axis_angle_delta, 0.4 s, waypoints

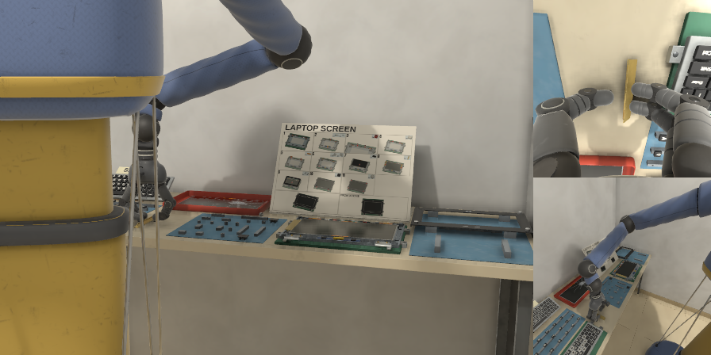R 666 -147 1, 0 1 -100, 39 92 0, 24, tips 0 -24 159, 15 23 160, -15 23 160. Base. Camera -1107 -268 442, 98 -12 -18, -12 -99 0

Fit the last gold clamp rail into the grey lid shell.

position: -0.4 -0.7 0.0; rotation: 0.26 -0.80 0.54 0.2; gripper: 2.4; thumb: 0.0 0.0 0.0; index: 0.0 0.0 0.0; middle: 0.0 0.0 0.0
base: 0.0 0.0 0.0
